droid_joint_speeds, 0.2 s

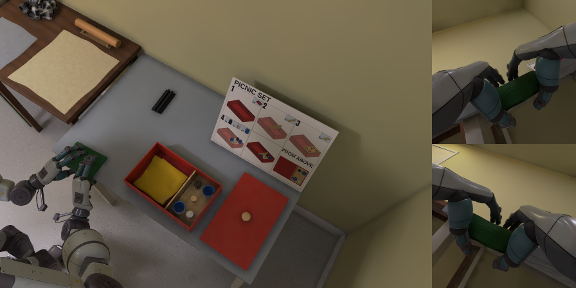R joints 32 46 -92 96 -99 -74 138, 471 -115 -17, 87 32 -37, 35 13 93, 90, tips 21 3 153, 30 113 155, 6 113 154. L joints 10 27 -62 93 -116 -52 132, 470 -49 -17, 87 -33 -37, -35 12 -93, 97, tips 21 1 153, 30 -116 154, 6 -117 155. Torso joints 553. Base. Camera 282 -810 1287, 38 23 -90, 54 -84 1

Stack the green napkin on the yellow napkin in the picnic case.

[0.00, 0.05, 0.01, 0.11, 0.02, 0.02, -0.06, 0.28, 0.000, 0.016, 0.000, 0.000, -0.012, 0.000, 0.000, -0.016, 0.000, -0.02, 0.03, 0.03, 0.12, 0.05, 0.05, -0.08, 0.21, 0.000, -0.007, 0.000, 0.000, 0.021, 0.000, 0.000, 0.016, 0.000, 0.000, 0.000, 0.000, 0.00]
